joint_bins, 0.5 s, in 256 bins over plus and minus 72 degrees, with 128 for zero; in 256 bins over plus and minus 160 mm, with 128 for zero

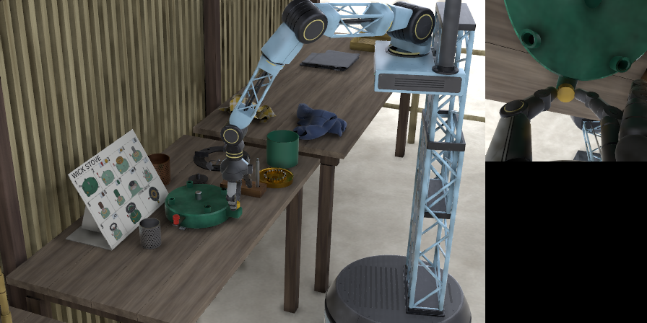R joints -46 75 -20 88 49 27 88, 645 350 81, -1 0 -100, -6 -100 1, 29, tips 0 -28 176, 30 118 163, 0 25 177, -30 119 162. Torso joints 812. Base. Camera 247 2767 1420, 14 -89 -43, -99 -15 0

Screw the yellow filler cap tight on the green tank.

117 133 113 128 151 138 200 23 128 129 128 128 123 131 128 127 128 128 119 134 128 128 128 128
